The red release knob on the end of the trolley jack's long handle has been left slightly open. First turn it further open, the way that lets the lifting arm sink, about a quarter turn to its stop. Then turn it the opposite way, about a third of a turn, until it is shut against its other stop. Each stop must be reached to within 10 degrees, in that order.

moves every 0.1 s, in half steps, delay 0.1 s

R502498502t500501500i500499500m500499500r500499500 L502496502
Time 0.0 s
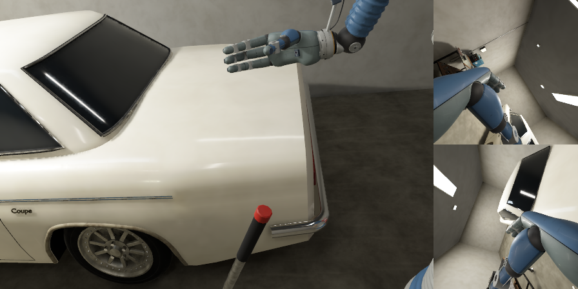C533 R508591513420489440440522577154t526483696i537667699m507668700r478668694e628507494 L580611342438485577576511564154t526517696i537333699m507332700r478331694e737574310

R498496496506500501500t500509502i500491501m500491500r500491500
R491494489514502504500t500511502i500488501m500488500r500488500
R479490473526506505500t500516501i500486501m500488500r500488500
R469488458538510506500i500488500m500488500r500488500
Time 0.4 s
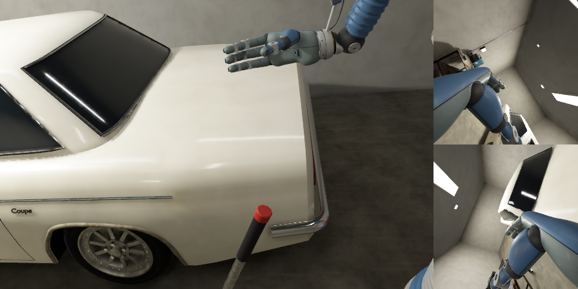C533 R507591512420492440440517578134t527495699i537654700m507656700r478657694e628508490 L579611342438485577576511564154t526517696i537333699m507332700r478331694e737574310

R458486441550512506500t500509499i500489500m500488500r500488500e524546394
R454488428560516505500t500511500i500489500m500488500r500488500e532544399 L504498500
R453494420564520501500t500512500i500489500m500488500r500488500e539542408
R455504414565524497500t500512500i500490500m500488500r500489500e543546404
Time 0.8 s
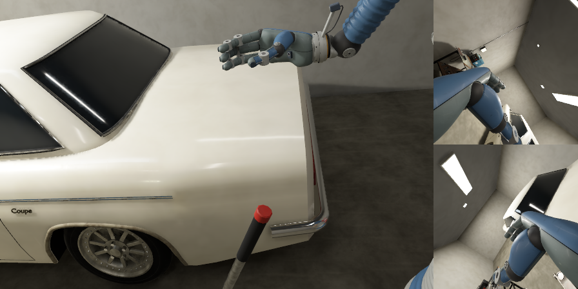C533 R499590502416507447446491584105t527509698i537639700m507641700r478641694e633514475 L579611342438485577576511564154t526517696i537333699m507332700r478331694e737574310

R462516411563524491500i500497500m500498500r500495500e547552405
R468526410560524487500t500501500i500498500m500497500r500497500e546552411
R474536410554522482500t500503500i500497500m500498500r500498500e535540438
R480544411551520478500t500514499i500490499m500493499e522524464
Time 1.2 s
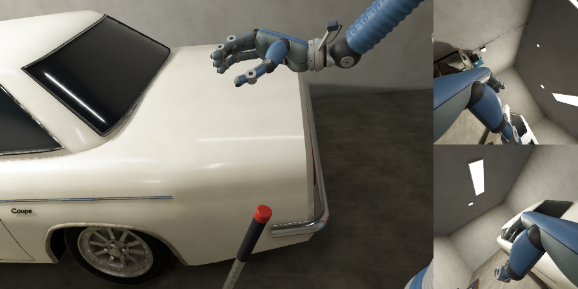C533 R493595489411527465456465583093t527516698i537634700m507635700r478635694e641521461 L580611342438485577576511564154t526517696i537333699m507332700r478331694e737574310

R484554412547516473500t500501500i500499500m500499500e506512485
R492562411544514469500m500500501e497508494
R498572409542512465500m500501500e487510494
R505582404541508460500e471504507
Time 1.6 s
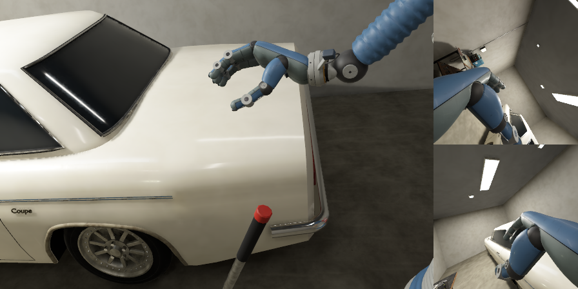C533 R491606475414548484458451576089t527518698i537632700m507633700r478634694e644523458 L580611342438484577576511564154t526517696i537333699m507332700r478331694e737574310

R512590399539504458500e442492534
R520598396537502456500e404480566
R528602396533498453500e371482590
R532602397532496451500e359496587
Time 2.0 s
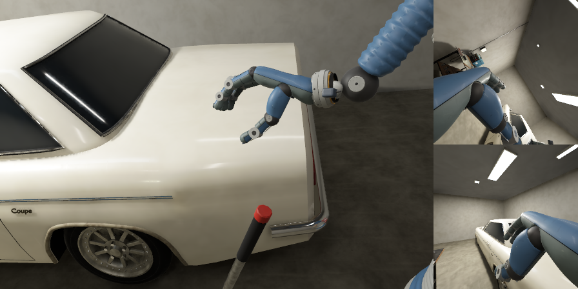C533 R494622459427568500450446567090t527517698i537632700m507633699r478634694e634521465 L580611342438484577576511564154t526517696i537333699m507332700r478331694e737574310

R538600400528492451500e381518555
R542598398526488453500
R548600399523484454500
R547600405521484456500
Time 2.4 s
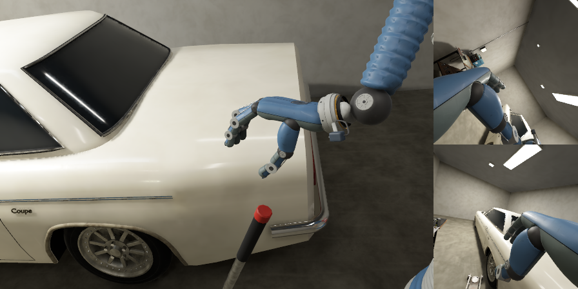C533 R501640442447584511434451557090t527517698i537632700m507633699r478634694e620524470 L580611342438485577576511564154t526517696i537333699m507332700r478331694e737574310

R541592418516484462500
R533582437514486469500
R521568460509488477500
R510552479506492485500
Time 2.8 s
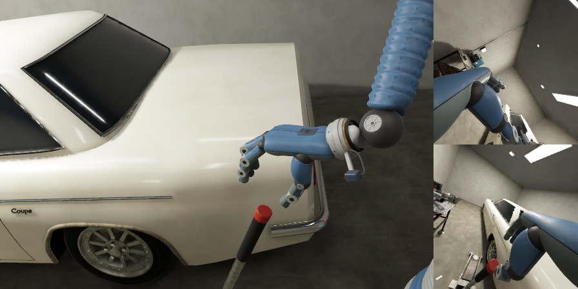C533 R508654430463591517422459548090t527517698i537632700m507632699r478634694e613531467 L580611342438484577576511564154t526517696i537333699m507332700r478331694e737574310

hold
R500512502
hold
hold
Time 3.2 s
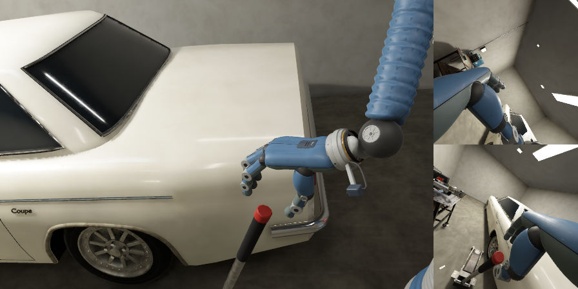C533 R509658429466592517420462546090t527517698i537632700m507633699r478634694e611533467 L580611342438484577576511564154t526517696i537333699m507332700r478331694e737574310

hold
hold
R499496506
hold
